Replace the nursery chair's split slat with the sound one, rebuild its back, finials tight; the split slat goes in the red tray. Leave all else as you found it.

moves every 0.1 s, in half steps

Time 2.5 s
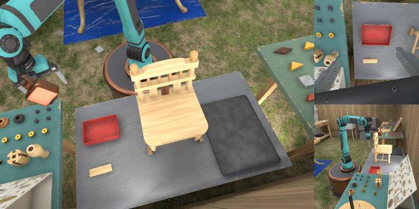C562 R396639347500600500589500546110

R501498503500500500482
R498488499
R497474492500500500460
R493448483500500500461
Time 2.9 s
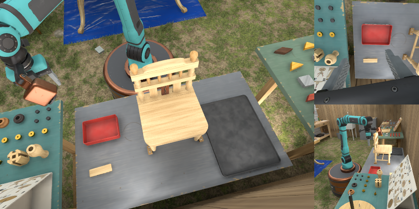C562 R395637346500600500589500546061

R492426473500500500477
R489412469
R488410467
R490424472
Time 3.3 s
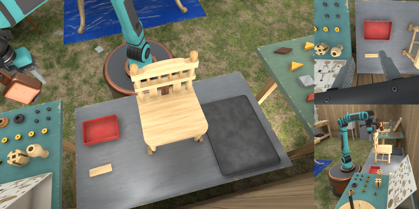C562 R393623341500600500589500546048

R492440480
R497464489
R499480497
hold
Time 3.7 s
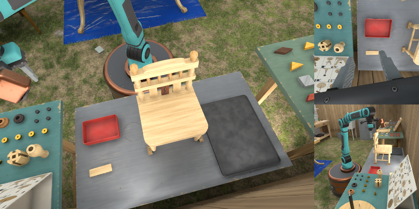C562 R393617338500600500589500546048

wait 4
R502496505
hold
hold
R500496504
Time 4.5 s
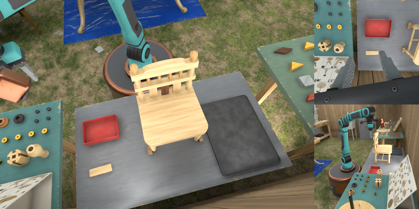C562 R393617338500600501589500546048

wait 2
B500500501
B499500506
B497501516
B494502527
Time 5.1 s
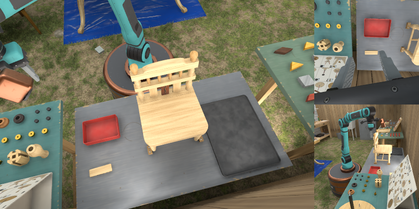C562 R395617338500600501588500548048

R503496504 B492503538
B490504548
B489504558
B487504566
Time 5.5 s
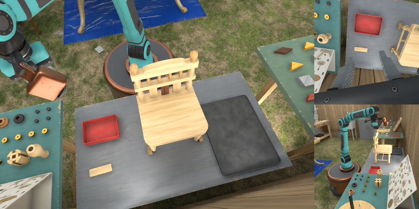C562 R416617336500600501581500559048

B486504573
B484505579
B484505583
B483506586
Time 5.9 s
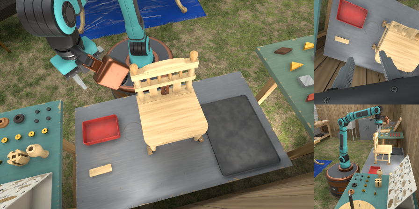C562 R450617339500600501566500575048

B483506587
B483506586
B483505583
B484504580
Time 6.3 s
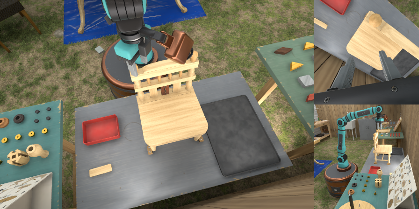C562 R487617350500600500547500588048

B485504575
B487504569
B488505561
B490504552
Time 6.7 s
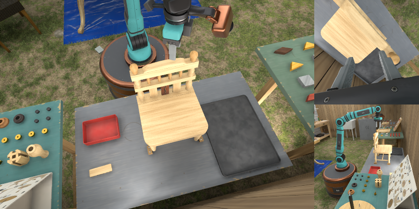C562 R514617366499600500528500596048

B492503541
B494502531
B496501520
hold
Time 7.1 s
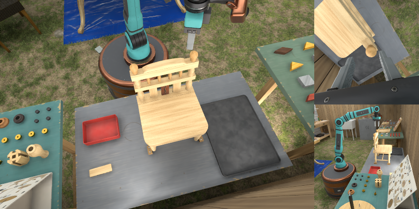C562 R526617375499600500519500598048

hold
hold
R503514504 B500500501
R507532505500500500496
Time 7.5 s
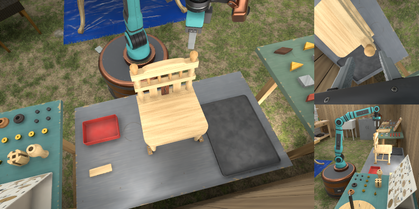C562 R527617376500600500519500598048

R513560504
R515578503
R513582504
R511574504498500498500
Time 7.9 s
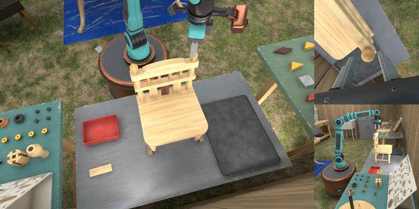C562 R530630376499600501519499598044

R505554503
R503538504
R498520502
hold
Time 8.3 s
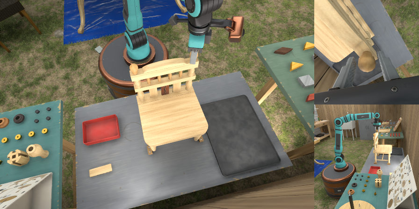C562 R530638376500600500519500598044

hold
hold
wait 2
R499498504500500500460
R499498504500500500460
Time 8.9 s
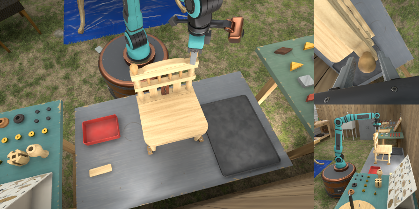C562 R530638376500600500519500598036

R498498502500500500464
hold
R498496502500492500500
R498496502500454500500
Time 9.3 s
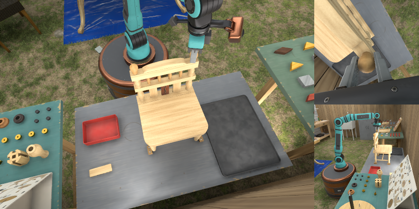C562 R530638376500600500517500599029

R498496502500410500500
R498496502500378500500
R498496502500366500500
R500496502500364500500
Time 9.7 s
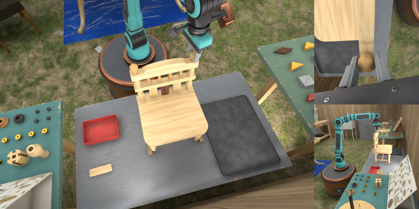C562 R530638376500600500449500586029

R498496504500364500500
R498496503500364500500
R497496503500364500500
R498496504500364500500
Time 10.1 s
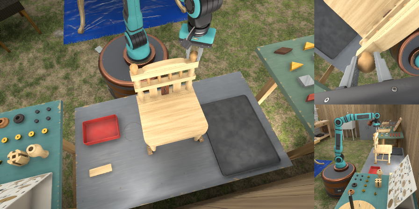C562 R530638376500600500402500522029

R497496503500372500500
R498496502500410500500
R498496504500454500500
hold
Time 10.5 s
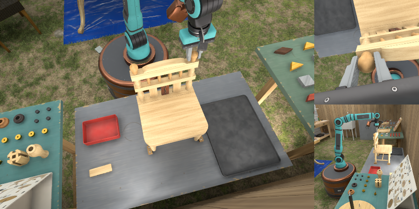C562 R531638376500600500404500473029

R497496503500498500500
hold
R497496503500500500511
hold
hold
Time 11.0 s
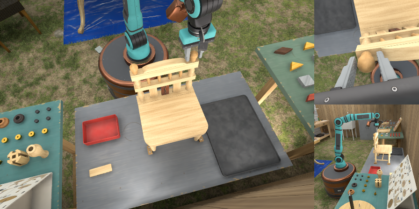C562 R530638376500600500404500472040

R499498502
R499498502500508500500
R499498502500546500500
R499498502500592500500
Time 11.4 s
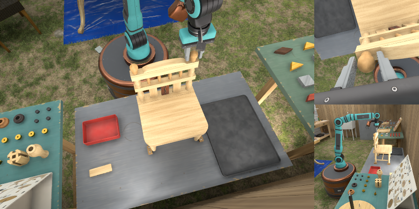C562 R530638376500600500401500485040

R500498502500626500500
R498498502500636500500
R498496502500638500500
R499496503499638498500
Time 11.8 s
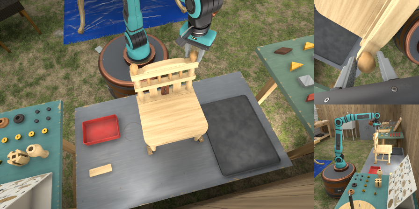C562 R530638376500600500421499561040

R499496503499640498500
R498498504499640499500
R498498503500640500500
R498498504500638500500
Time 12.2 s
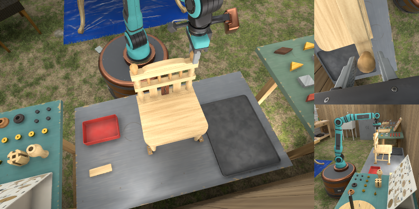C562 R531638376500600500493500600040

R500496502500638500500
R498496502498638500500
R499496502498638500500
R499498503497638499500
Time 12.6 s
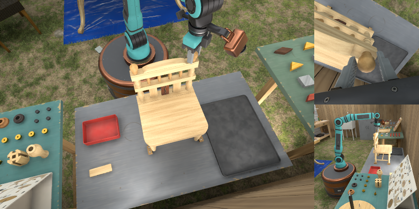C562 R531638376500600500569500572040

R500496503499638498500
R497496503498640499500
R496496503500640500500
R498498501500640500500
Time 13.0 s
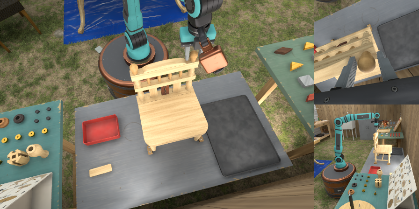C562 R530638376500600500600500497040

R500498502500638500500
R500498502500638500500
R499496503501638502500
R498496504501638502500
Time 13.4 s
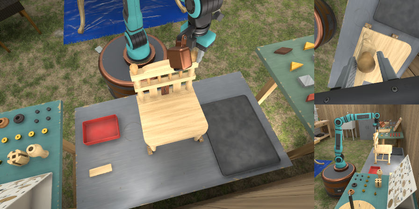C562 R531638376500600500565500424040

R497498503501638501500
R498498503500638500500
R499498502500640500500
R500496502500640500500
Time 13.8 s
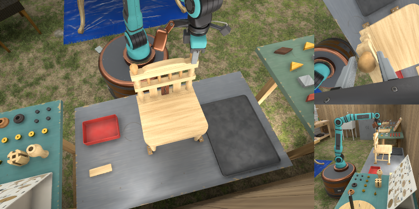C562 R531638376500600500488500401040

R500496502500638500500
R499496502500630500500
R497498504500592500500
R497498502502548499500
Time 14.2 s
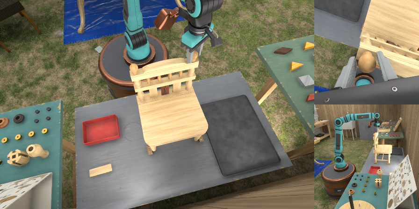C562 R531638376500600500427500432040

hold
R499496501500502500460
hold
hold
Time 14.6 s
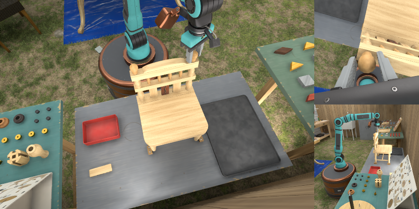C562 R531638376500600500425500434040

hold
hold
hold
R499498504501492498500
R499498504500454500500
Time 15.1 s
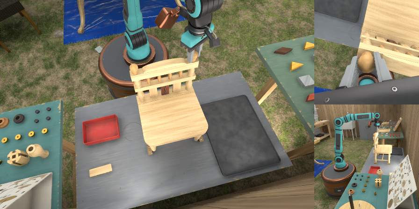C562 R531638376500600500425500433029

R499498504500408500500
R499498504500374500500
R500498503500362500500
R499498503500360500500
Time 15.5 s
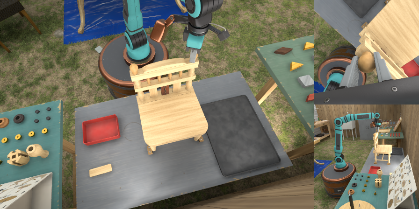C562 R531638376500600500478500402028

R498498502500360500500
R498498502500362500500
R500498502500362500500
R499498502500362500500
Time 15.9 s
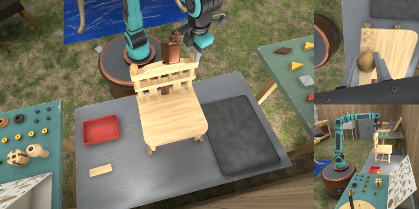C562 R531638376500600500558500418028

R499498502500360500500
R499498501500360500500
R498498501500360500500
R499498503500362500500
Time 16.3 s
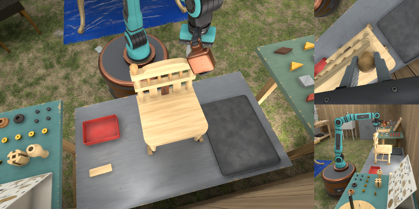C562 R531638376500600500599500489028

R500498502500362500500
R500498502500362500500
R499498502500360500500
R499498502500360500500
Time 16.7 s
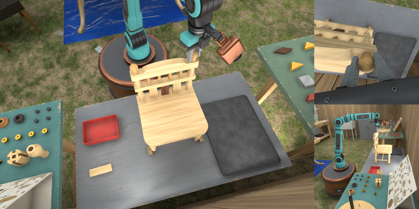C562 R530638376500600500575500566028

R499498502500362500500
R501498502500362500500
R501498502500362500500
R500498502500360500500
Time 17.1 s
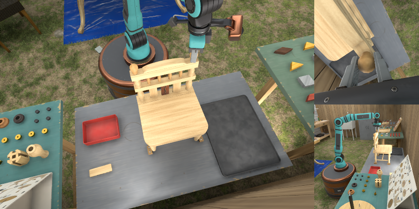C562 R530638376500600500502500600028

R500498502500360498500
R500498502500360498500
R501498503500362500500
R500498503500362500500
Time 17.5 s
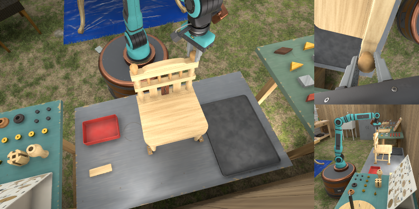C562 R530638376500600500427500568028

R500498503500362500500
R499498503500360500500
R499498503500368500500
R501498504500408500500
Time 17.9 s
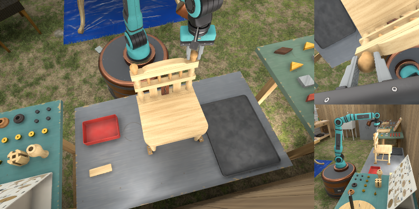C562 R531638376500600500400500493028

R500498504500452500500
hold
hold
hold
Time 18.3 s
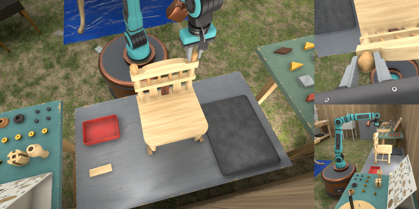C562 R531638376500600500404500471028

R499496502500500500500
hold
hold
hold
R499498502500500500500
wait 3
R499498502500500500511
hold
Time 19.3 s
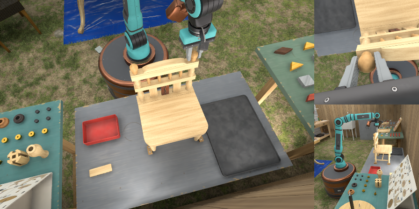C562 R531638376500600501404500470039

hold
R497496503
hold
R497496503498528499500
R497498501498566499500
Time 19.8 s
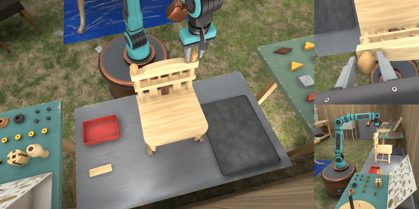C562 R531638376500600500404500473039

R499498502498602499500
R497498504500622498500
R498496504500632498500
R496496503500636498500
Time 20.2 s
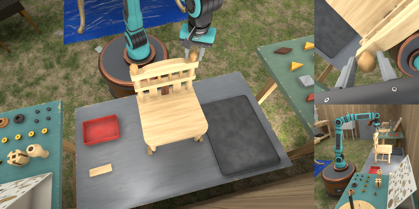C562 R530638376500600500408500539039

R499496503500638500500
R499498503500638500500
R499498501501640499500
R499498502499640497500
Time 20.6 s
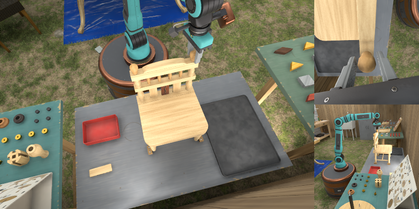C562 R531638376500600500466500594039

R497496501498640499500
R497496504498638500500
R498496504500638500500
R499498502499638498500
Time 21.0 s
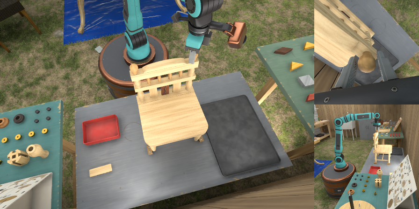C562 R530638376500600500547500588039

R499498503500638500500
R498498501500638500500
R498496503500638500500
R499496502498638499500
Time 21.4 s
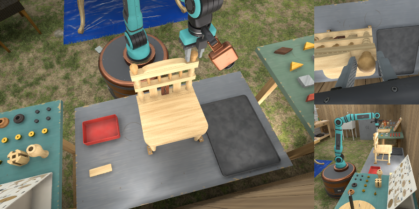C562 R531638376500600501597500524039

R499496504498640501500
R498496504500640502500
R498498502500640502500
R498498501500638500500
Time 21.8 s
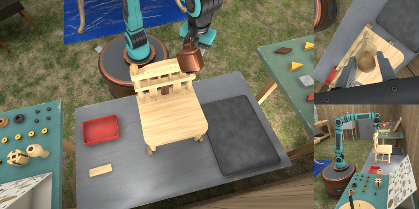C562 R530638376500600500583500444039

R498498501500638500500
R499496504500638500500
R498496503500638500500
R499496502500638500500
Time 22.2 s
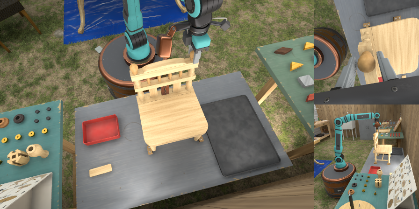C562 R530638376500600500515500401039

R500498502500638500500
R498498502502640500500
R499498502502626499500
R496496502502584499500
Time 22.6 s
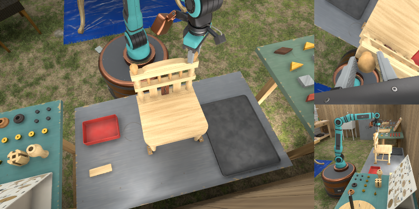C562 R531638376500600500437500422039

hold
hold
R500498503500500500460
R500498503
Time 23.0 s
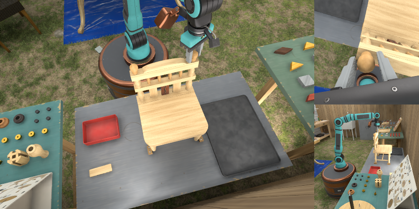C562 R530638376500600500425501434031

hold
hold
R499498501500486500500
R499498501500444500500
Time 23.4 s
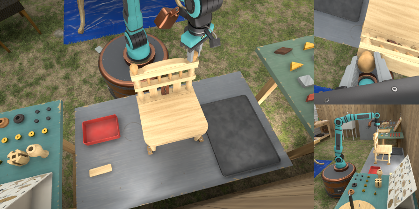C562 R531638376500600501428501431029

R499498501499402501500
R499498501499372501500
R498498501498364501500
R498498501498360501500
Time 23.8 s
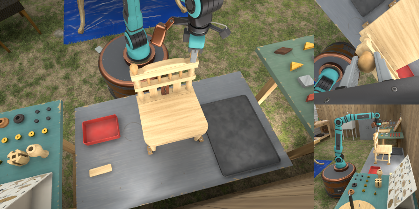C562 R531638376500600501493501400029

R498498502498360500500
R498498502498360500500
R498498501498362500500
R499498502498362499500
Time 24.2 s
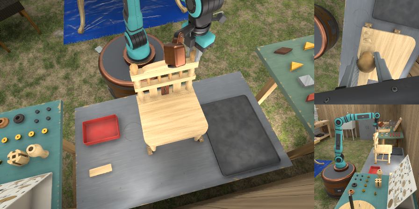C562 R530638376499600500569501428029

R499498502498362499500
R498498501499362498500
R498498501499360498500
R498498501499360498500
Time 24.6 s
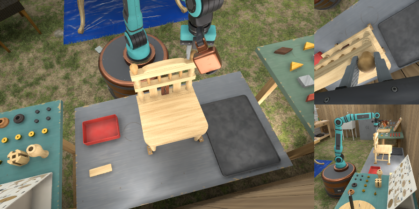C562 R530638376499600500600501503029

R498498502500360498500
R498498502500362498500
R499498502501362498500
R499498502501362498500
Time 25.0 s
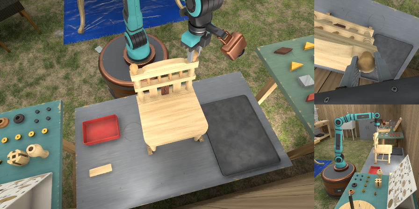C562 R530638376500600499565501576029

R499498501501362499500
R498498501500362500500
R499498503500360500500
R498498502500360500500
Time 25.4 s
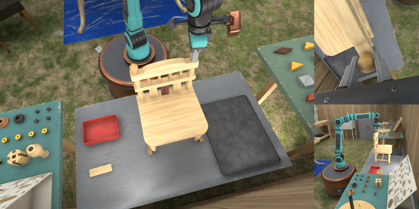C562 R530638376500600499487501599029

R498498502500360500500
R500498502500362500500
R499498502500362500500
R499498502500362500500
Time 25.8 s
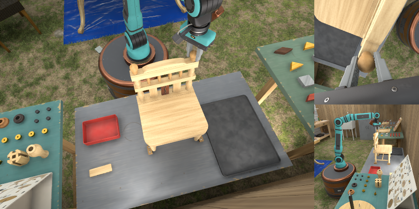C562 R530637376501600500418501557029

R498498501500360500500
R498498501500360500500
R499498502498374501500
R498498502498418502500
